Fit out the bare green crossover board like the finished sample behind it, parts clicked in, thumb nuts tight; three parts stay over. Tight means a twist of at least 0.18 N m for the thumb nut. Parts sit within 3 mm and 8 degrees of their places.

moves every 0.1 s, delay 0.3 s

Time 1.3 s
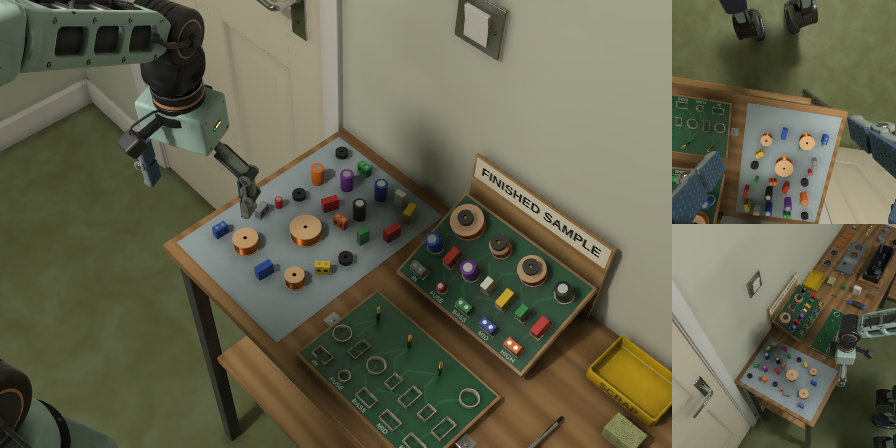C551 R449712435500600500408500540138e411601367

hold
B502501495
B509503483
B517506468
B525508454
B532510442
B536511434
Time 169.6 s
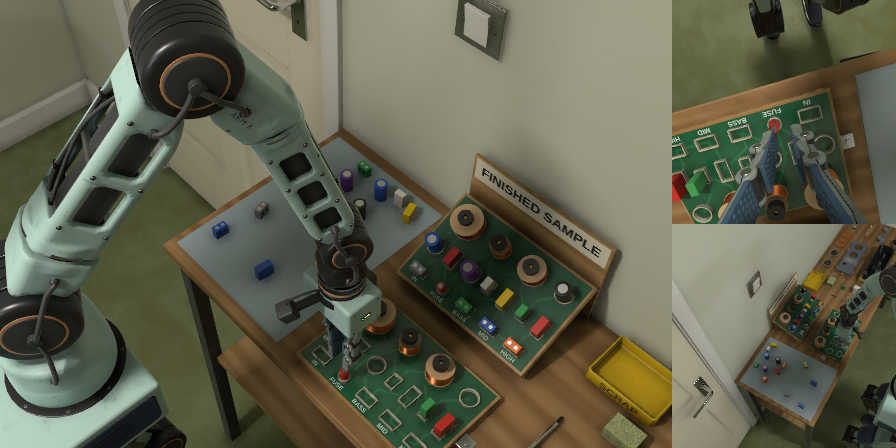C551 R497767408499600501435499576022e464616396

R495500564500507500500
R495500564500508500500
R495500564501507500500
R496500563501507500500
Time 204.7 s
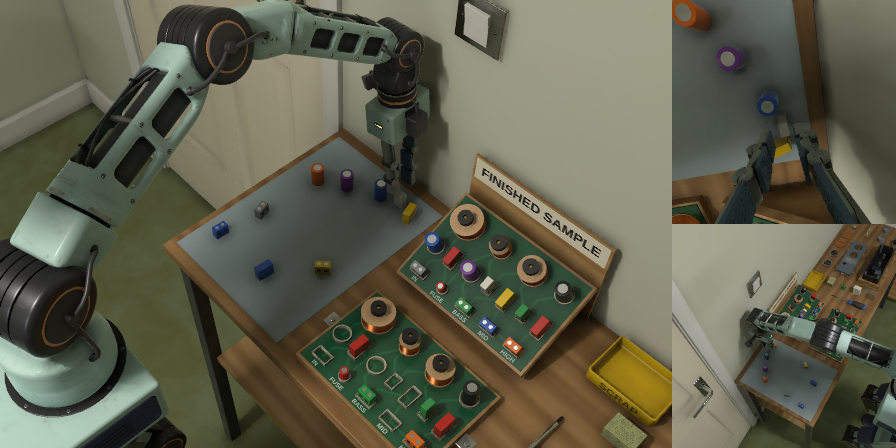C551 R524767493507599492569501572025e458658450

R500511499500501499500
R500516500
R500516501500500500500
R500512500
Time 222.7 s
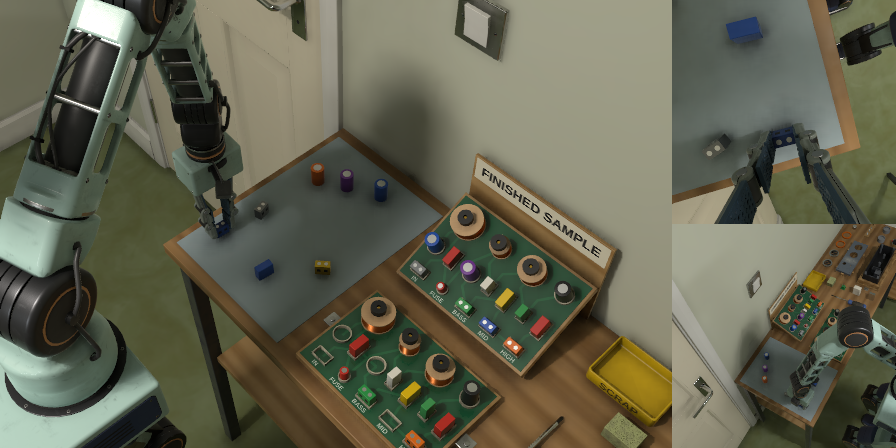C551 R444775476499600499422499438025e443626437

R534489456499521500500
R537497453499522501500
R538500452500522500500
R537500452500523500500
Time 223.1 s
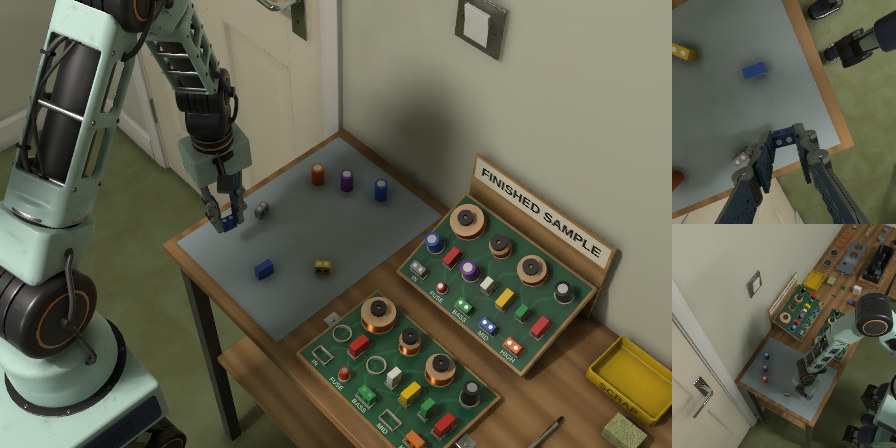C551 R452763467500600500413500451025e443616424

R538500451499523500500
R538500452499523500500
R538500451499523499500
R538500451499523499500
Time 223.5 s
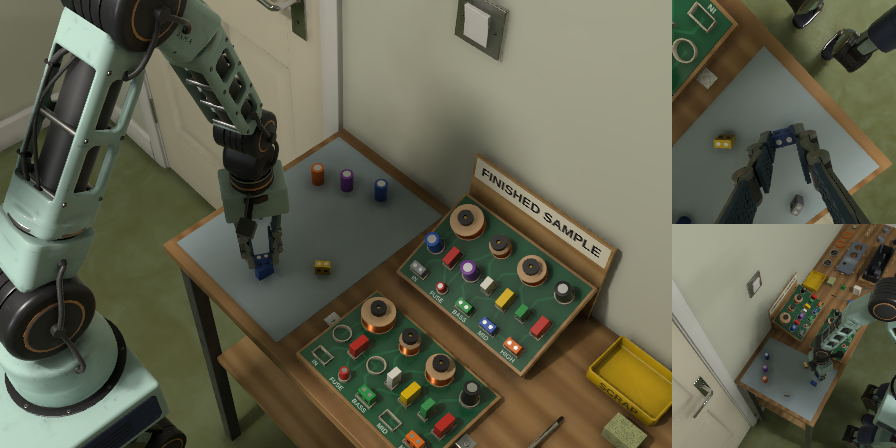C551 R467762446499600501401499483025e449613412

R537500453499522500500
R538500451499523500500
R538500452500523499500
R538500451500523499500
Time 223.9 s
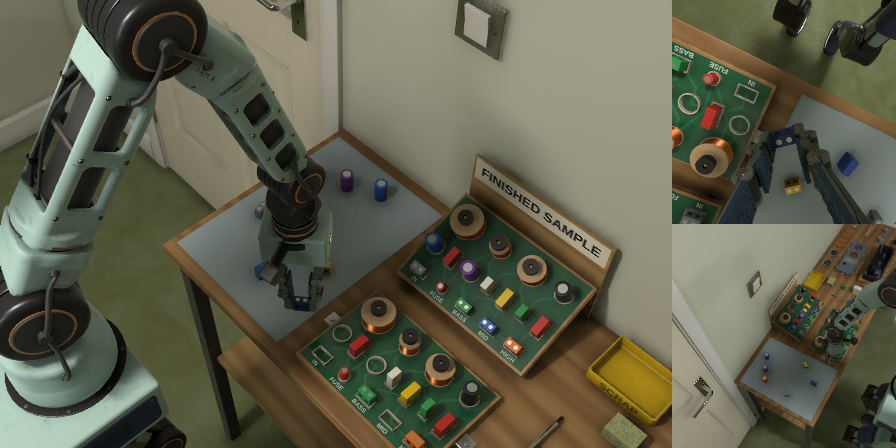C551 R484762425499600501402499518025e455612401

R538500452499522500500
R536500455499521500500
R532501459500519499500
R522508471500514499500
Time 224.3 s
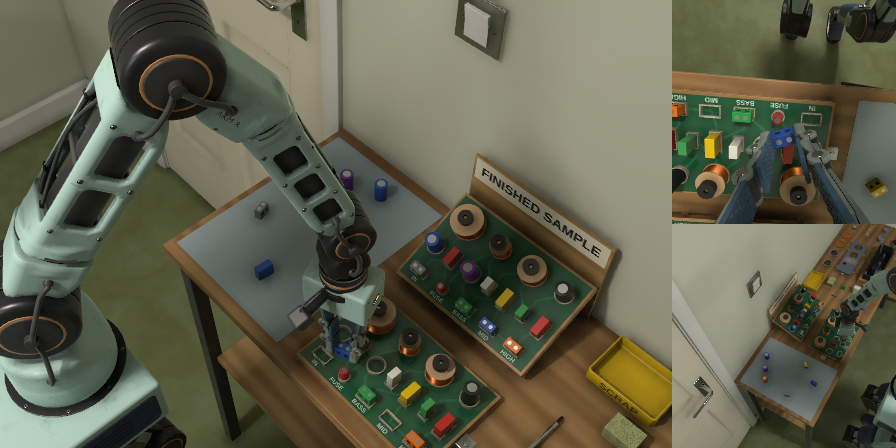C551 R500762403499600501414499551025e462614390

R513515483499509500500
R506519493
R502517498
R500510500500500499500
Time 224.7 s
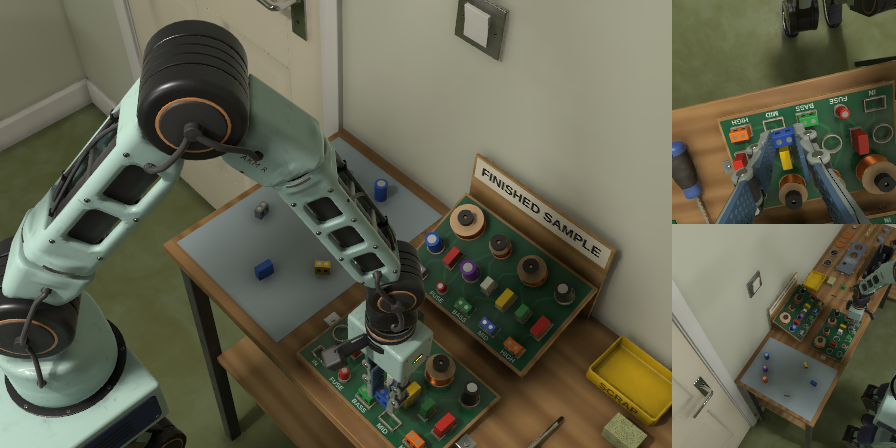C551 R513763386499600501431498573025e468618382

hold
hold
hold
R500501500
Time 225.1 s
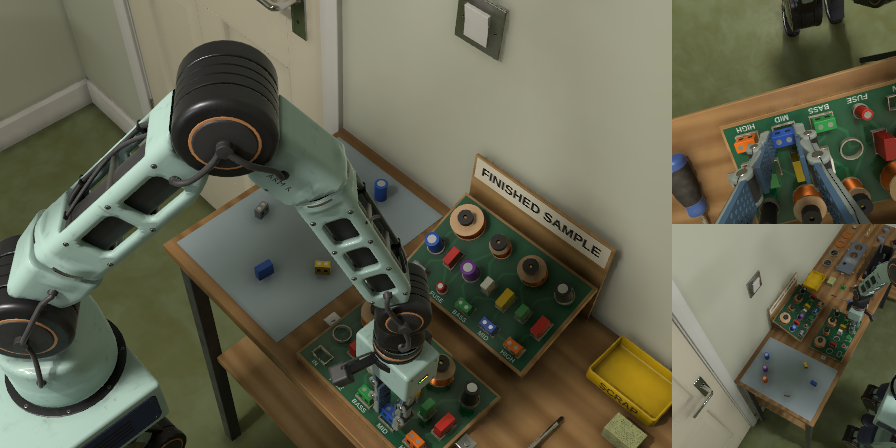C551 R515770384499600500434499575025e473622382

R500502500
R499503500
R499504500
R500506500
R500506500
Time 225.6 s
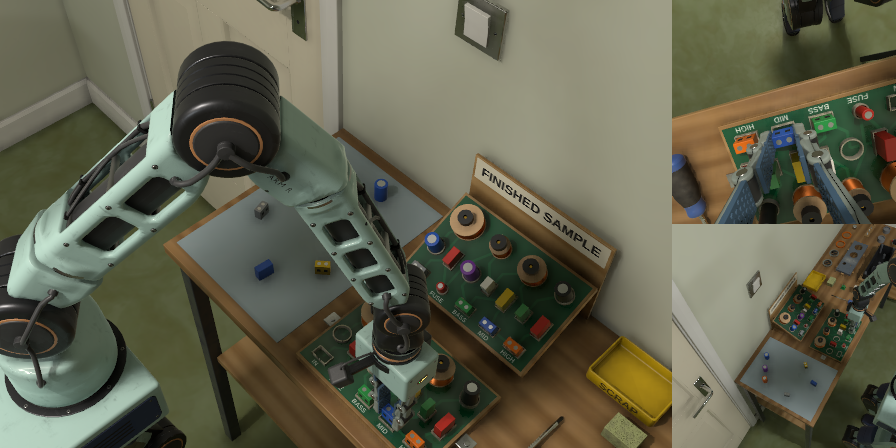C551 R514770384500600500434499575025e474623382

R500506500
R500505500
R500508500
R500510500
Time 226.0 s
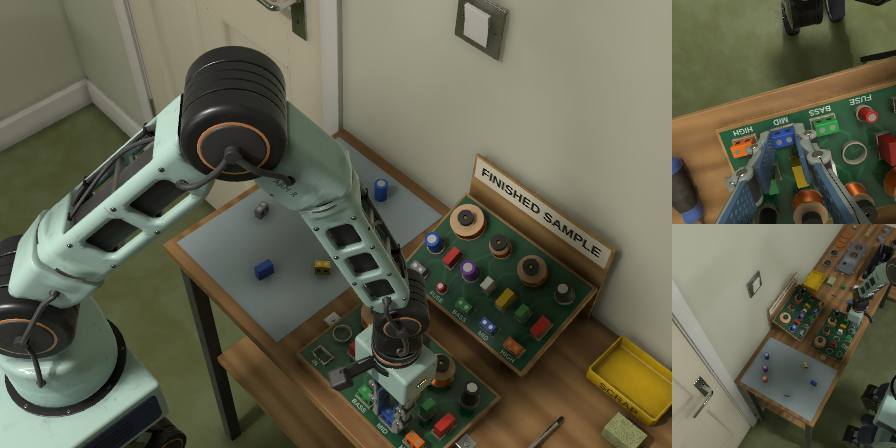C551 R514773384499600500434499575025e475624382

R501500500
R500500500
hold
hold
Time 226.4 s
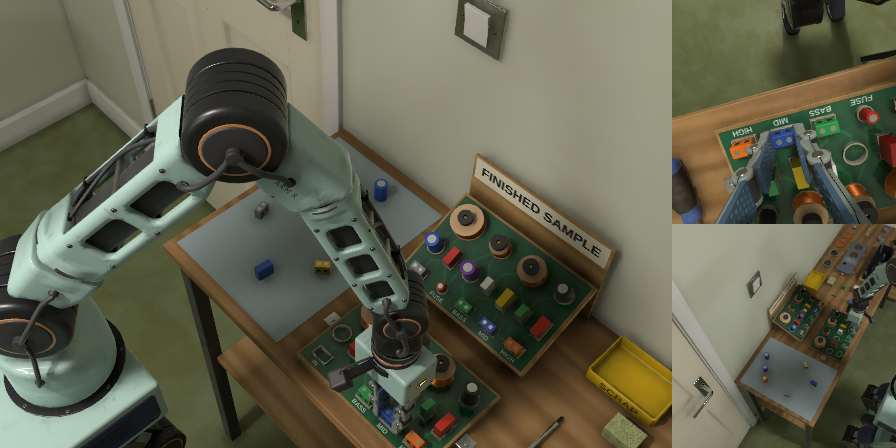C551 R514773384500600500434499575025e476624382

hold
hold
R500500500500500500510
R500500500500500500506
hold
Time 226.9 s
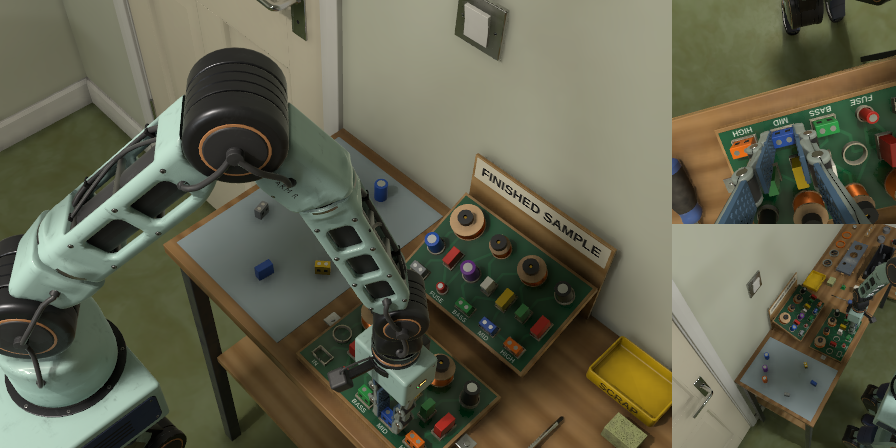C551 R514773384500600500434499575025e475624382

hold
R500498500
R500491500
R499483501
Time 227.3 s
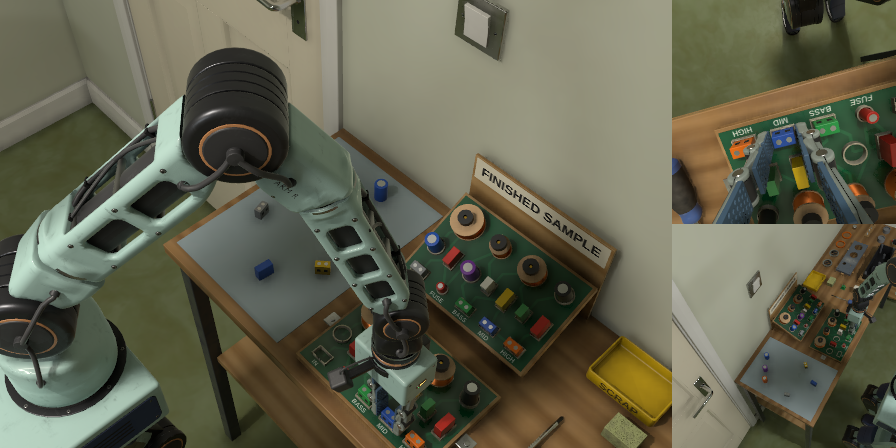C551 R514773384500600500434499575031e475624382

R496481507500503500500
R491483517500506500509
R483490533500511500500
R476497547500516500500
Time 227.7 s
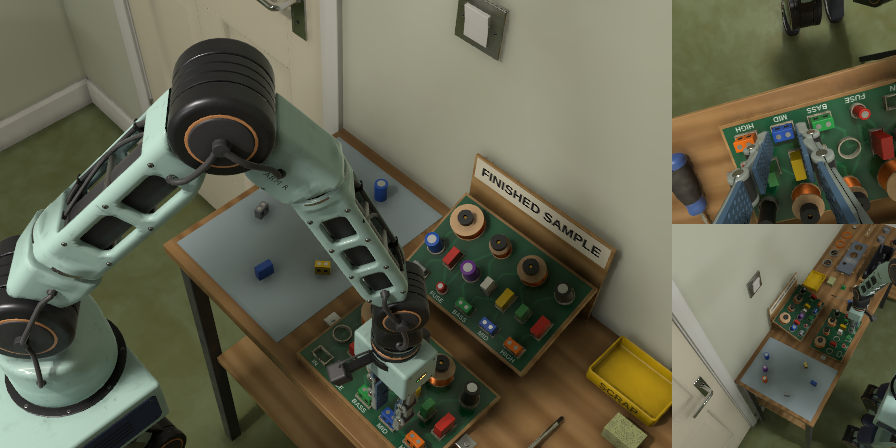C551 R514768384500600500434500575031e473622382

R472500555500519500500
R470501557500521501500
R470500557500521501500
R470500558500521500500
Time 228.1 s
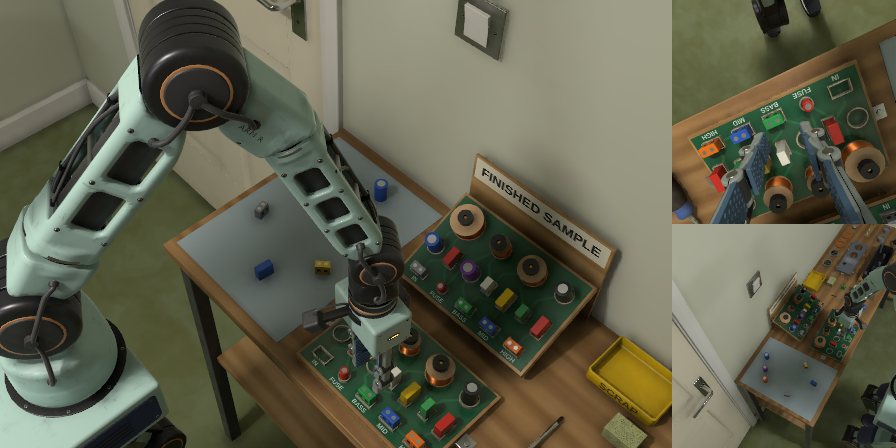C551 R506764400500600500450500587040e466617391

R470500558500520500500
R470500556501520500500
R469500558501521500500
R469500558500521501500
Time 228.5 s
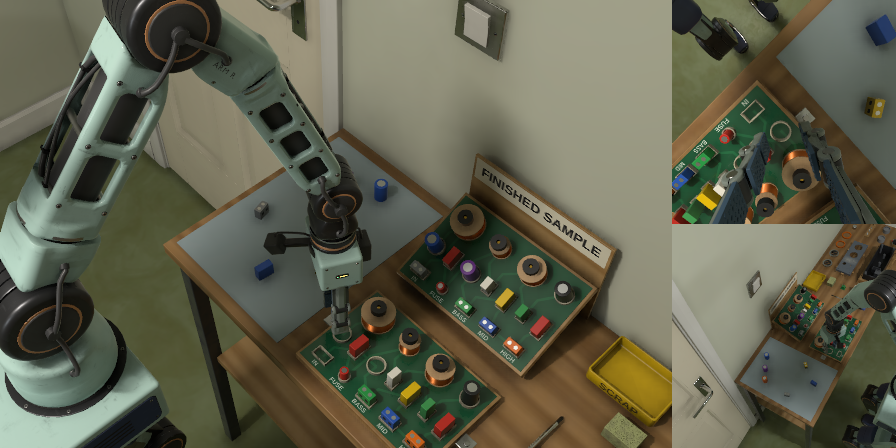C551 R493764425500600499479501598040e457616410

R471500557500520501500
R471500557501520500500
R470500556501520500500
R470500557501520500500
